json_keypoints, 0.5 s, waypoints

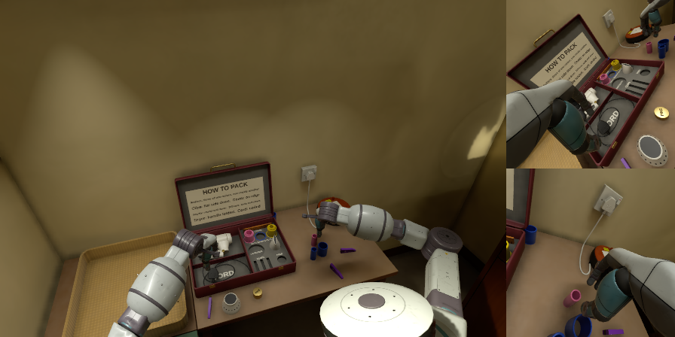R 819 -225 117, 0 1 -100, 88 -48 0, 38, tips 21 29 154, 29 87 154, 6 87 155. L 701 332 228, 0 1 -100, -91 42 0, 47, tips 21 -24 154, 30 -91 155, 6 -92 154. Base. Camera -149 355 1249, 80 -21 -57, -27 -96 -3
{"right": {"points": [818.6, -226.0, 237.1, 793.1, -211.2, 117.2, 844.2, -239.3, 117.0], "thumb": [21.4, 28.6, 153.5], "index": [29.4, 87.4, 154.4], "middle": [5.6, 87.2, 154.6]}, "left": {"points": [701.1, 330.9, 347.7, 670.7, 346.6, 227.8, 731.7, 318.1, 227.5], "thumb": [21.2, -23.9, 153.6], "index": [29.6, -91.3, 155.0], "middle": [5.6, -92.1, 154.4]}, "base": [0.0, 0.0, 0.000]}

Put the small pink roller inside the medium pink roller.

{"right": {"points": [830.0, -205.7, 192.7, 801.6, -189.6, 72.8, 858.3, -220.7, 72.6], "thumb": [21.4, 25.6, 153.5], "index": [29.4, 90.4, 154.4], "middle": [5.6, 91.2, 154.6]}, "left": {"points": [701.0, 330.6, 347.6, 670.6, 346.4, 227.8, 731.6, 317.8, 227.5], "thumb": [21.3, -24.1, 153.6], "middle": [5.6, -92.5, 154.3]}, "base": [-0.1, 0.1, 0.000]}
